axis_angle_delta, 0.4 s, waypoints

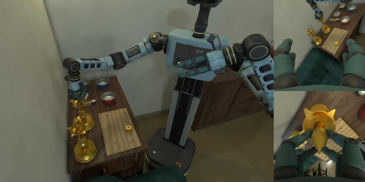R 526 -505 258, 0 0 -100, -100 0 0, 23, tips 18 -19 131, 19 20 131, -19 6 126, -19 -6 126. L 426 48 571, 19 -83 -53, -91 6 -42, 112, tips 19 66 131, 19 -66 131, -19 -66 131, -19 66 131. Base. Camera 980 154 867, -69 -40 -60, -52 86 2

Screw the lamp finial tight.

right position: -0.1 0.0 0.1; rotation: -0.81 -0.31 -0.49 0.1; gripper: 0.9; thumb: 0.0 1.4 -0.5; index: 0.2 -2.3 -1.0; middle: 0.0 -0.7 -0.3; ring: 0.0 0.7 -0.3
left position: 0.0 0.0 0.0; rotation: -0.55 -0.83 0.02 0.1
base: 0.0 0.0 0.0
